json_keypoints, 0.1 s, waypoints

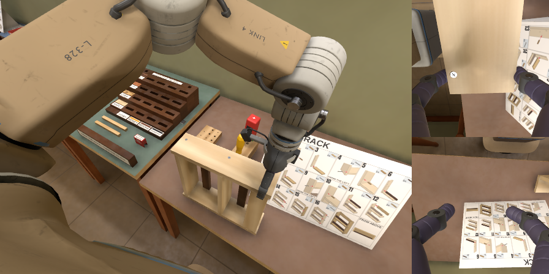R 325 -262 415, 0 0 -100, 0 100 0, 62, tips 0 -40 146, 0 39 146. L 381 39 295, 0 -2 -100, 100 1 0, 72, tips 0 46 146, 0 -43 147. Base. Camera 85 39 738, 57 35 -74, 52 -86 0
{"right": {"points": [325.4, -262.0, 535.0, 325.1, -303.5, 415.1, 325.3, -221.3, 414.9], "thumb": [0.0, -39.6, 146.2], "index": [0.0, 39.3, 146.3]}, "left": {"points": [380.9, 41.0, 415.2, 427.1, 39.6, 295.3, 334.7, 38.3, 295.3], "thumb": [0.0, 45.8, 145.7], "index": [0.0, -43.2, 146.6]}, "base": [0.0, 0.0, 0.000]}

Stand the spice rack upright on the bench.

{"right": {"points": [324.7, -263.4, 534.9, 324.6, -304.0, 414.8, 325.0, -222.0, 415.1], "thumb": [0.0, -39.2, 145.3], "index": [0.0, 41.0, 146.1]}, "left": {"points": [380.4, 38.6, 474.9, 419.7, 28.8, 355.5, 342.2, 27.7, 355.2], "thumb": [0.0, 0.7, 132.0], "index": [0.0, 19.1, 117.7]}}
